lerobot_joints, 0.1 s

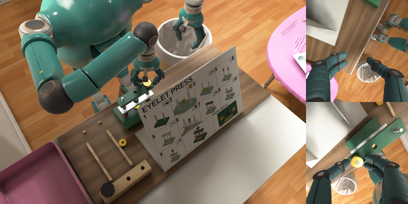R joints 125 43 -64 107 104 -100 -139, 415 7 171, 0 0 -100, -60 -80 0, 35, tips 0 -27 145, 12 25 147, -12 25 146. L joints 143 92 -83 129 -60 95 -90, 374 232 214, 0 0 -100, -93 -37 0, 46, tips 0 32 145, 12 -31 146, -12 -31 146. Torso joints 340. Base. Camera 834 -287 900, -40 31 -86, 60 80 1
{"right_j1.pos": 125.5, "right_j2.pos": 42.5, "right_j3.pos": -64.2, "right_j4.pos": 107.1, "right_j5.pos": 103.7, "right_j6.pos": -100.1, "right_j7.pos": -138.8, "right_grip.pos": 28, "right_thumb_x.pos": 0.0, "right_thumb_y.pos": -27.0, "right_thumb_z.pos": 145.1, "right_index_x.pos": 11.5, "right_index_y.pos": 25.4, "right_index_z.pos": 146.7, "right_middle_x.pos": -11.5, "right_middle_y.pos": 25.1, "right_middle_z.pos": 146.4, "left_j1.pos": 142.9, "left_j2.pos": 92.3, "left_j3.pos": -83.4, "left_j4.pos": 129.1, "left_j5.pos": -60.0, "left_j6.pos": 94.7, "left_j7.pos": -90.2, "left_grip.pos": 36, "left_thumb_x.pos": 0.0, "left_thumb_y.pos": 31.8, "left_thumb_z.pos": 144.9, "left_index_x.pos": 11.5, "left_index_y.pos": -31.3, "left_index_z.pos": 146.5, "left_middle_x.pos": -11.5, "left_middle_y.pos": -31.0, "left_middle_z.pos": 146.5, "t1.pos": 340.1, "forward.pos": 0.0, "left.pos": 0.0, "turn_left.pos": 0.0}

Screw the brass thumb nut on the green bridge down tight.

{"right_j1.pos": 124.4, "right_j2.pos": 42.0, "right_j3.pos": -63.3, "right_j4.pos": 107.1, "right_j5.pos": 103.1, "right_j6.pos": -100.7, "right_j7.pos": -155.1, "right_grip.pos": 28, "right_thumb_x.pos": 0.0, "right_thumb_y.pos": -27.1, "right_thumb_z.pos": 145.0, "right_index_x.pos": 11.5, "right_index_y.pos": 25.5, "right_index_z.pos": 146.6, "right_middle_x.pos": -11.5, "right_middle_y.pos": 25.2, "right_middle_z.pos": 146.4, "left_j1.pos": 142.6, "left_j2.pos": 92.3, "left_j3.pos": -83.6, "left_j4.pos": 129.3, "left_j5.pos": -60.3, "left_j6.pos": 94.4, "left_j7.pos": -90.2, "left_grip.pos": 37, "left_thumb_x.pos": 0.0, "left_thumb_y.pos": 31.2, "left_thumb_z.pos": 145.0, "left_index_x.pos": 11.5, "left_index_y.pos": -31.2, "left_index_z.pos": 146.4, "left_middle_x.pos": -11.5, "left_middle_y.pos": -30.9, "left_middle_z.pos": 146.4, "t1.pos": 342.6, "forward.pos": 0.0, "left.pos": 0.0, "turn_left.pos": 0.0}
